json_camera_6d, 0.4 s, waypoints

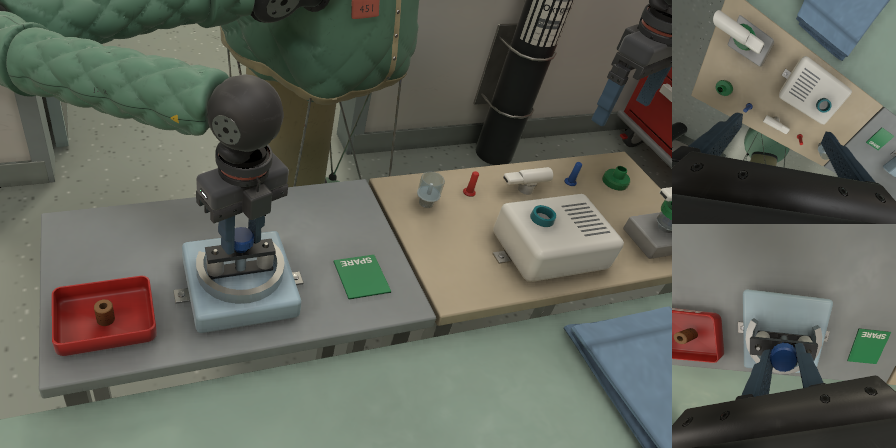R -131 20 900, -12 72 69, 80 -34 50, 32. L 445 -182 1002, -12 72 69, -79 34 -50, 110. Camera 752, 12 -72 -68
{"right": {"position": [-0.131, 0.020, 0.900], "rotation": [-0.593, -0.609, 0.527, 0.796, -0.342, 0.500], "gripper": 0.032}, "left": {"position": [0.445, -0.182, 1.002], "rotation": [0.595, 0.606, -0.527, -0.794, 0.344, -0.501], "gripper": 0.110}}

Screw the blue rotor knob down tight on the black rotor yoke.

{"right": {"position": [-0.131, 0.020, 0.900], "rotation": [0.265, -0.639, 0.722, 0.956, 0.272, -0.111], "gripper": 0.000}, "left": {"position": [0.445, -0.182, 1.001], "rotation": [0.595, 0.606, -0.528, -0.794, 0.344, -0.501], "gripper": 0.110}}
